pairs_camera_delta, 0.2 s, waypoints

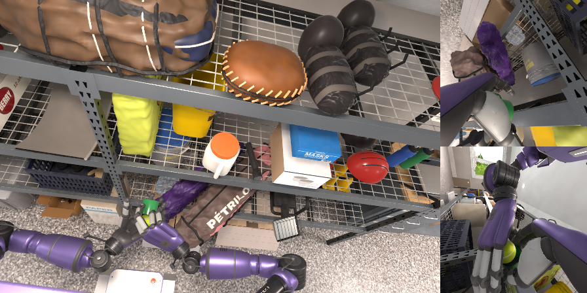R -364 327 1343, -39 -67 63, -64 -29 -71, 66, tips 27 33 217, 41 125 219, 11 125 219, -17 75 98, -39 74 89. L -391 267 1353, 42 -91 4, -30 -18 -94, 168, tips 23 53 200, 37 -167 219, 7 -226 209, -26 -219 199, -56 -198 168. Camera 2442, 20 -50 -85

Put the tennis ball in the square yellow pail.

R: position x=+2 y=-7 z=-1 rotation rx=+0.2 ry=+0.1 rz=-0.2 grip=-15 thumb thumb_x=+2 thumb_y=+33 thumb_z=-7 index index_x=-2 index_y=-16 index_z=-4 middle middle_x=-1 middle_y=-16 middle_z=-5 ring ring_x=+0 ring_y=+0 ring_z=-1 little little_x=+1 little_y=-1 little_z=+0 | L: position x=-2 y=+2 z=-2 rotation rx=+1.3 ry=+1.1 rz=+0.0 thumb thumb_x=+0 thumb_y=+0 thumb_z=-1 index index_x=+0 index_y=+0 index_z=+0 ring ring_x=+0 ring_y=+1 ring_z=+0 little little_x=+0 little_y=+0 little_z=+0
